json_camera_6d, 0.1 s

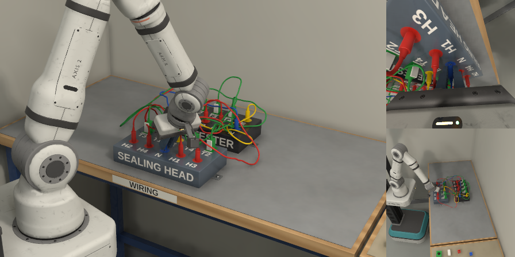R -70 39 1601, -30 53 79, -87 19 -46, 11. Base. Camera 805, 2 -90 -43
{"arm": {"position": [-0.070, 0.039, 1.601], "rotation": [0.396, 0.823, -0.407, -0.868, 0.192, -0.457], "gripper": 0.011}, "base": [0.000, 0.000, 0.000]}

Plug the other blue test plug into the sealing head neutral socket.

{"arm": {"position": [-0.071, 0.051, 1.608], "rotation": [0.398, 0.821, -0.409, -0.868, 0.192, -0.458], "gripper": 0.000}, "base": [0.000, 0.000, 0.000]}
